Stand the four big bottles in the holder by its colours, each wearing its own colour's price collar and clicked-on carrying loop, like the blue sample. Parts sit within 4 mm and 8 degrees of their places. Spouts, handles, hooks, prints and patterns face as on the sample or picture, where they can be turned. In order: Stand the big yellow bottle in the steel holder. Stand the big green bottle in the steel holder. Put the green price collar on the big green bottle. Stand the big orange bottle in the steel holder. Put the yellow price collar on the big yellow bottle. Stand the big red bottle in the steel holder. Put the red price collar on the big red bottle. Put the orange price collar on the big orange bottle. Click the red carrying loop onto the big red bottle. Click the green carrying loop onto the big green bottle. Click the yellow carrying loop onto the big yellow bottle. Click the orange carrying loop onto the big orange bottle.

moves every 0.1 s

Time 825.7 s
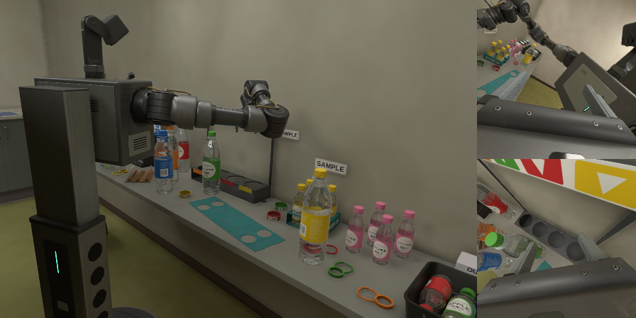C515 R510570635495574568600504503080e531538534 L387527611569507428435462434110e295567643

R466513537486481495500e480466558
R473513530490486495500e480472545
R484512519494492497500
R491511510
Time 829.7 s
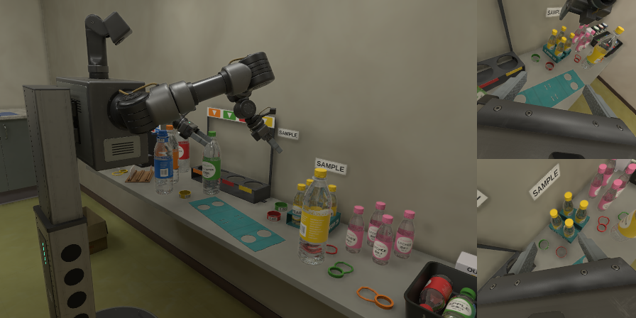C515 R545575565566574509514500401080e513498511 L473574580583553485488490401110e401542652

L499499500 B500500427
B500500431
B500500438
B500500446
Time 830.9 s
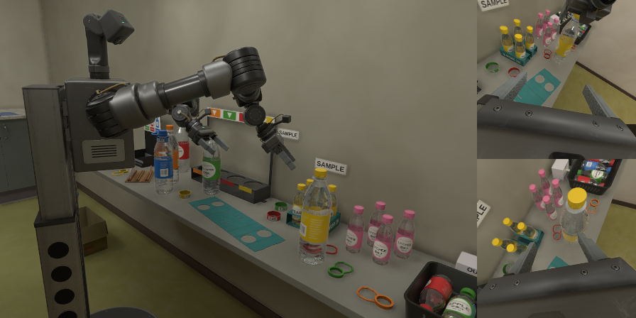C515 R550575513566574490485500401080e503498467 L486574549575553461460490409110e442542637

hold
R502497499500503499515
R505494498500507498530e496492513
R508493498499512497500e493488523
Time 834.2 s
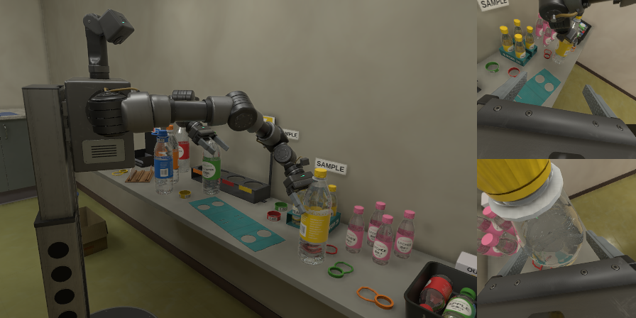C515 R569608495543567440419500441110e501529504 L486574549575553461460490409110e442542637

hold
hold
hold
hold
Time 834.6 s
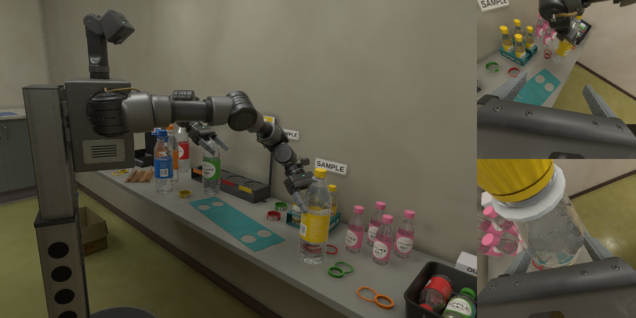C515 R569608495543567440419500441092e501529504 L486574549575553461460490409110e442542637

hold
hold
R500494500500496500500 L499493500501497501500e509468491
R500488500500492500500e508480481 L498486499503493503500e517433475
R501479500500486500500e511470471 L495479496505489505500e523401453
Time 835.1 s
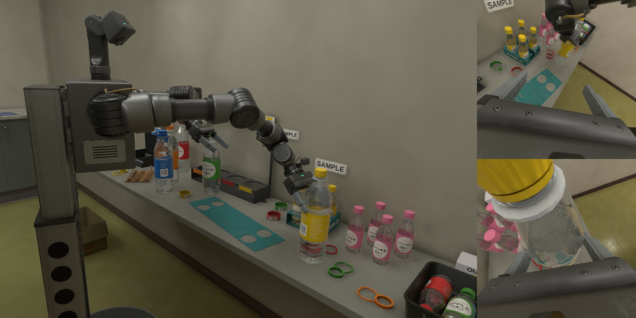C515 R569608496546567442422499437092e502526501 L486572549576555465464491407110e445530633

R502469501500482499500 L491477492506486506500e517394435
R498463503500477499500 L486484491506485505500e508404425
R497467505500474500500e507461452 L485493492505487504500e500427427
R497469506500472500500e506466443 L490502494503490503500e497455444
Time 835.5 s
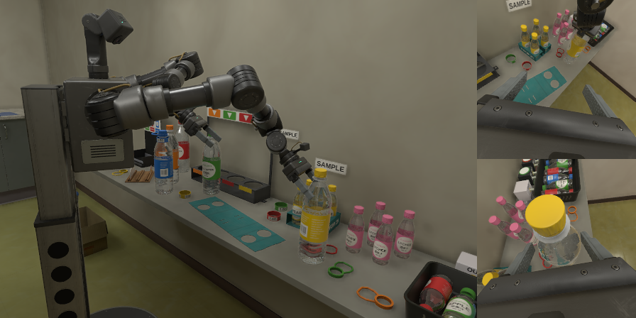C515 R569593497563567461448500415083e504510485 L481565545577562484483496402110e448494606

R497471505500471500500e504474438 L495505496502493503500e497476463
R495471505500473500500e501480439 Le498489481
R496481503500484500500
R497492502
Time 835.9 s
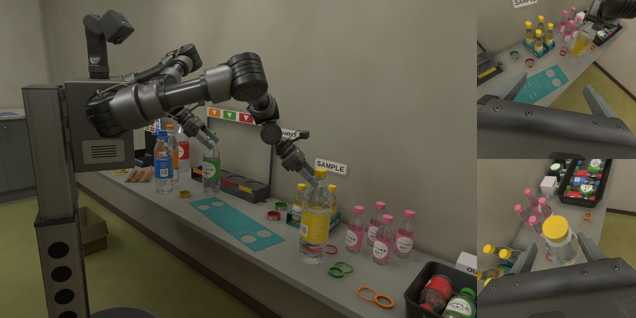C515 R568584498572567481475500403079e504502464 L480566544577563489488498401110e447488597

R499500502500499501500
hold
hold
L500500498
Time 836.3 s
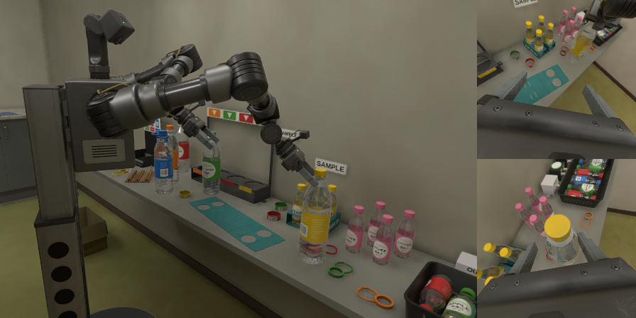C515 R568584499572567482475500403079e504502464 L480567545576564489487497401110e447488597

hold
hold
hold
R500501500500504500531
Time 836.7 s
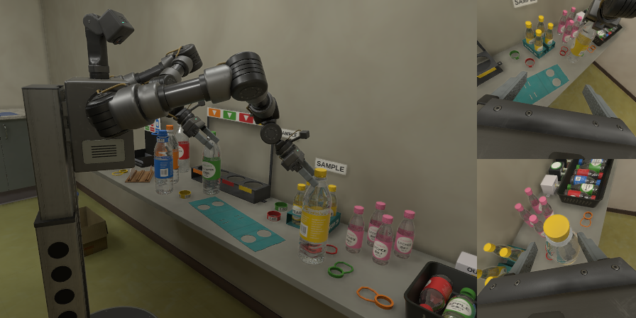C515 R568584498572567481475500403079e504502464 L480567545576563489487497401110e447488597

R500502498500509500500
R500506497500515499500
R501510497499518499500
R501517498499520498500
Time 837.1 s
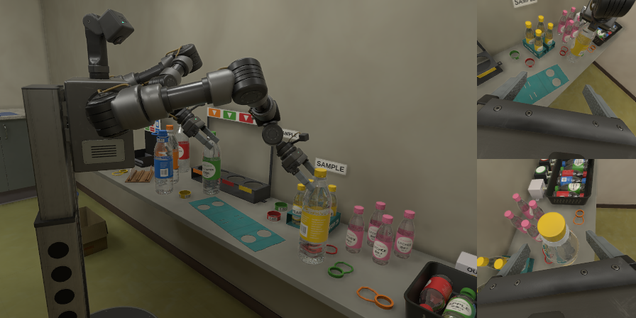C515 R568587497567567467456500410110e505505472 L480567545576563489487497401110e447488597

R501522498498520497500
R502528498498519496500
R503530498497518496500
R503531497497516497500
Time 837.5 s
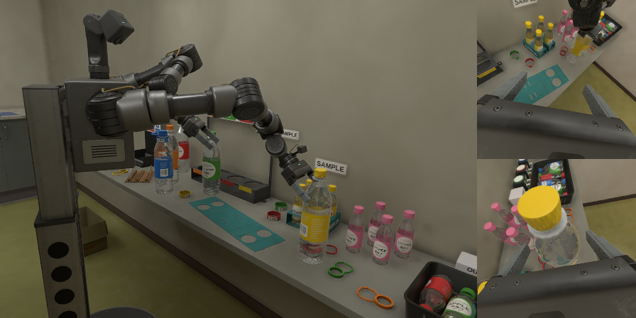C515 R569598496559562449434500425110e505518488 L480567545576564489487497401110e447488597

R503529497497512497500
R503524497498508497500
R503518497498504498500
R502510497
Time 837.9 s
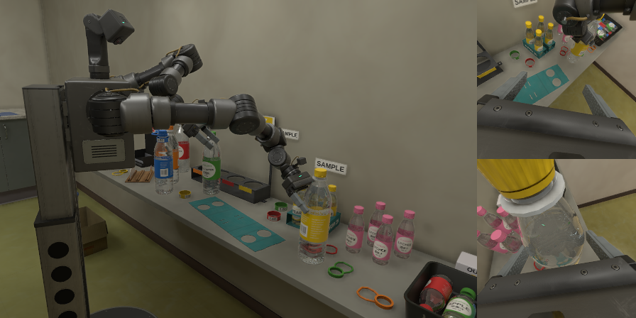C515 R570607495555559441427499432110e503531497 L480567545576564489487497401110e447488597

R501506498
hold
hold
hold
R500500501500500499469
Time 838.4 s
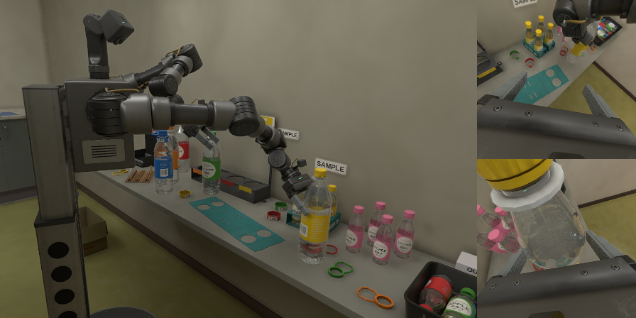C515 R570608495555559441427500432110e503532497 L480567545576563489487497401110e447488597

hold
R499500500500500500500
hold
hold
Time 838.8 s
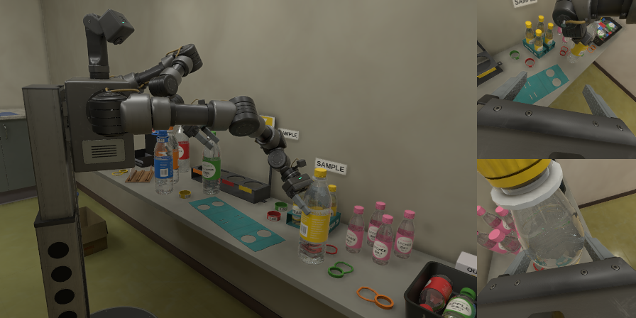C515 R570608495555559441427500432092e503532498 L480567545576564489487497401110e447488597

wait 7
R499497499
R499495499
R499493499
R499491499
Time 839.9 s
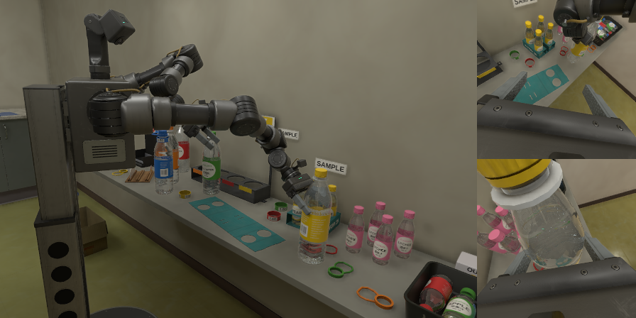C515 R570608495555559441427500431092e504532497 L481567545576564489487497401110e447488597

R499489500
R499488501
R498489501
R497488502
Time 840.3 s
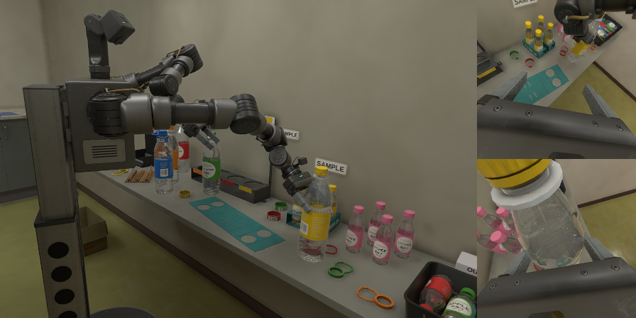C515 R570606494555560441427500432092e504530496 L481567545576564489487497401110e447488597

hold
hold
hold
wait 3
R497494501
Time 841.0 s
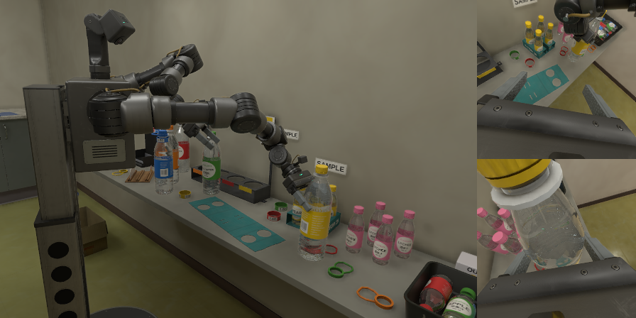C515 R570605495555560441427500432092e504529496 L481567545576564489487497401110e447488597

hold
R497494501
hold
hold
R498486501499498499500
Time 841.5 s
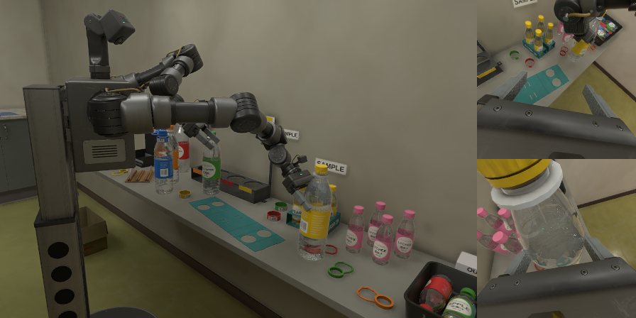C515 R570605495555560441427500432092e504529496 L481567545576564489487497401110e447488597

R498476501499495499500
R499469502499491498500e503468483
R499470503499488499500e503468480
R499471503499484499500e504469474
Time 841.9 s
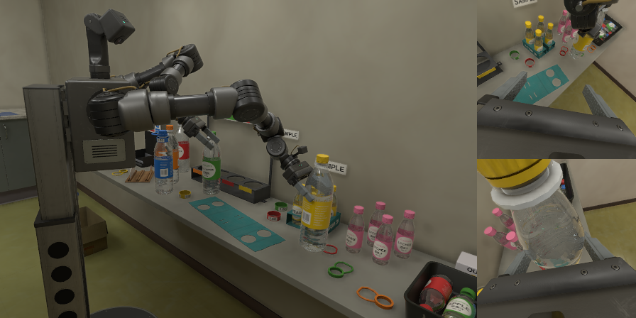C515 R571595495563559449437499422092e505520490 L481567545576564489487497401110e447488597

R499472503499481499500e503467468
R498471504500478499500e502465462
R496470505500476500500e500466457
R493470506500475500500
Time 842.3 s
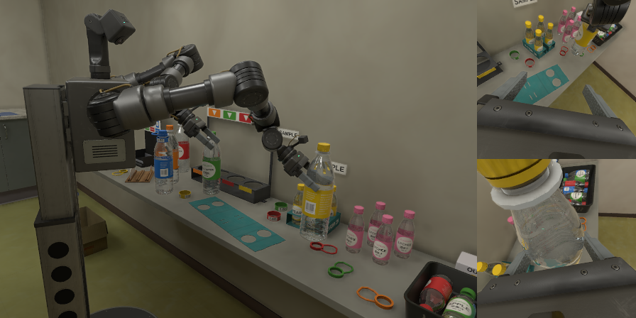C515 R571586497575559471464499407092e505507475 L481567545576564489487497401110e447488597

R491470506500474499500e498480441
R489468506500474499500e498492433
R488466506500474499500e495501428
R487464506500474499500e490503429
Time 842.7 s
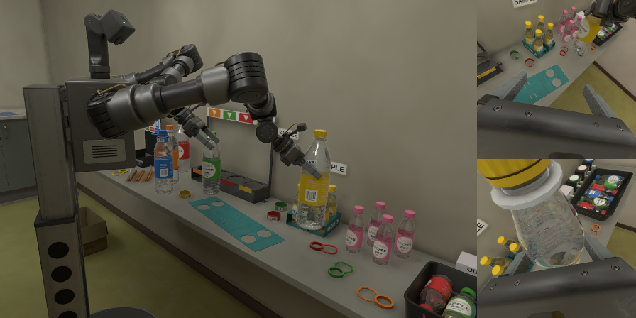C515 R568577499580560495494499400092e503502451 L481567545576564489487497401110e447488597

R484463507501474498500e486503433
R479465509501474498500e483500441
R474468510502474498500e481501446
R469473511501473499500e480505450
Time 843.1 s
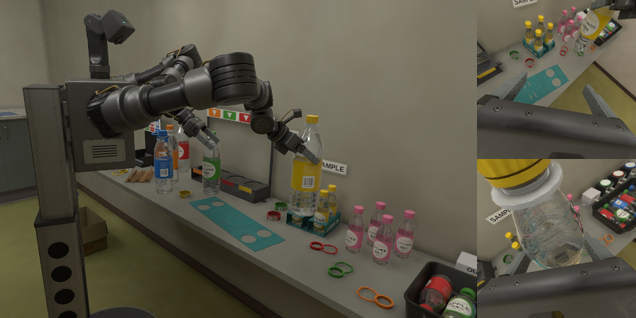C515 R561566501577560523530498405092e496503427 L481567545576564489487497401110e447488597

R467476511502473499500e480508455
R465481511502473499500e481511460
R464483511502473498500e483513467
R462487511501473498500e484512471
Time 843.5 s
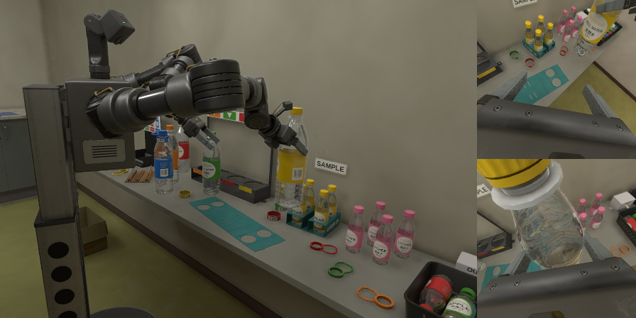C515 R546560506561560552565499424092e488507412 L481567544576564489487497401110e447488597

R461488511502474499500e485511475
R461490511502474499500e487511479
R461491510502474499500e489510483
R464493509502476499500e492508489
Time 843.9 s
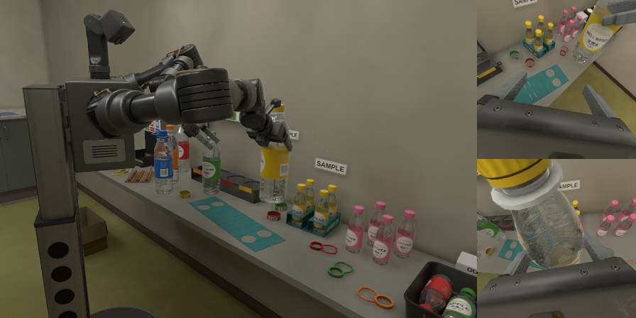C515 R532558510540560569587499451092e483511404 L480567545576564489487497401110e447488597

R468495508501479500500e495506492
R474496506501483500500e497505496
R480497505502487499500e497504496
R486499504502491499500e498504497
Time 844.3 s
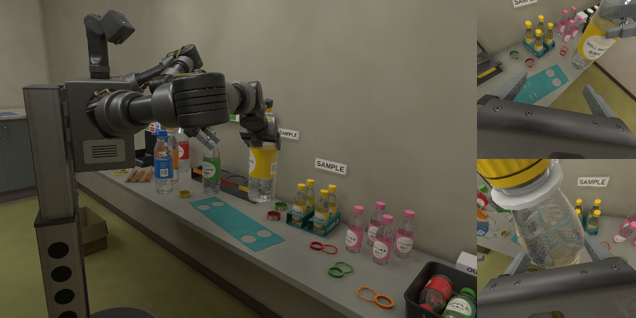C515 R523559512524560577596499471092e482513402 L480567545576564489487497401110e447488597

R490500502502494499500e499504499
R494499500501497500500e499502499
Re499502499
R498495500
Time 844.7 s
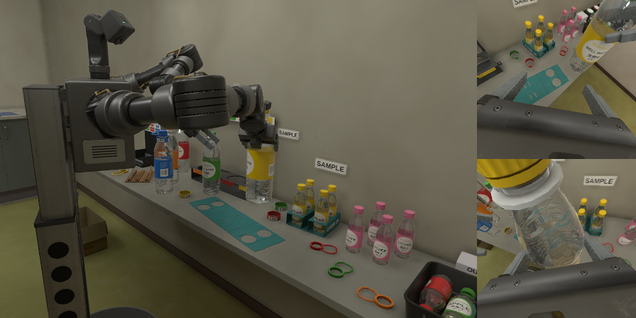C515 R522560513521560577597500474092e482514402 L481567545576564489487497401110e447488597

hold
R498495500502500500500
hold
hold
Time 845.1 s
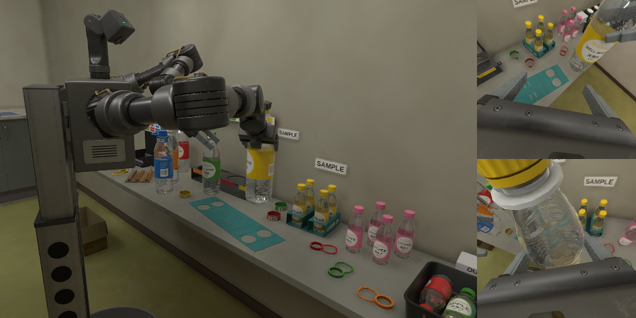C515 R522560513521559578597500474092e482514401 L480567545576564489487497401110e447488597

B504500501
B516500505
B532500511
B544501516
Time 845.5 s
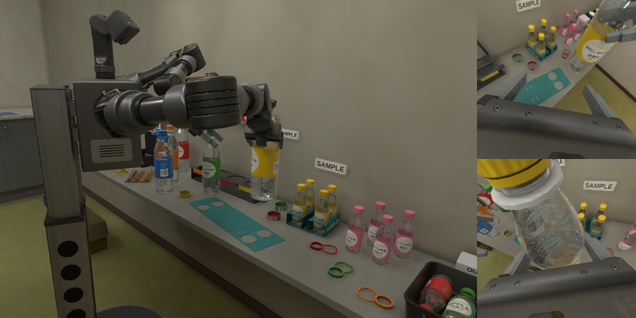C515 R528559519519559578597500476092e489514406 L487566549577563490489498401110e452488600

B549501518
B545501515
B534500510
B517500505
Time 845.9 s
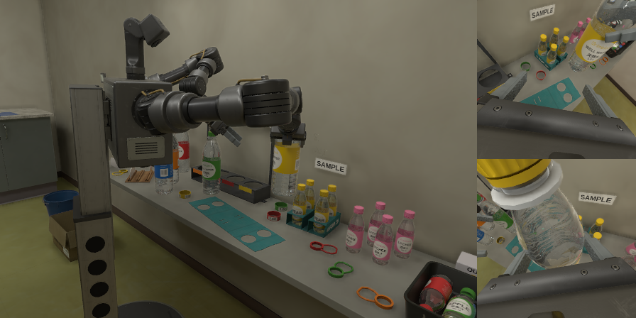C515 R548561535515559579598501480092e512514419 L505568564576564493494497400110e465488612

B504500505
B499500513
B499500525
B499500537
